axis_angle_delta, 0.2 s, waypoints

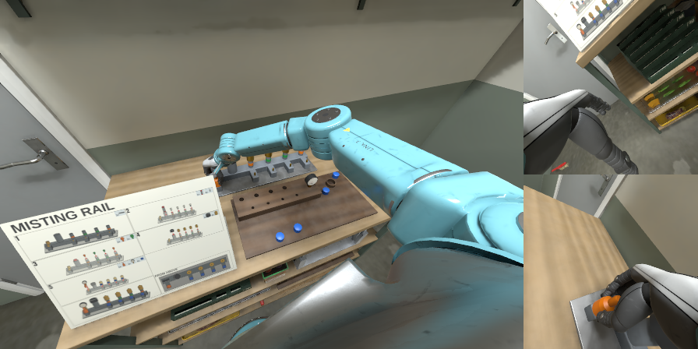R 620 -118 918, -1 -1 -100, 93 38 -1, 23, tips 15 25 124, 24 63 125, 6 63 125. L 150 400 754, 0 0 -100, -100 0 0, 96, tips 15 12 123, 21 -106 124, 4 -106 125. Base. Head -30 46. Camera 117 -40 1432, 61 -35 -71, -50 -87 0

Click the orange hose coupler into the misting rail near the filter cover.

right position: -0.1 -0.1 0.6; rotation: -0.58 0.79 0.19 0.3; gripper: 2.5; thumb: 0.0 -0.1 0.0; index: -0.1 0.2 0.0; middle: 0.0 0.3 0.0
left position: 0.0 0.0 0.0
base: 0.0 0.0 0.0
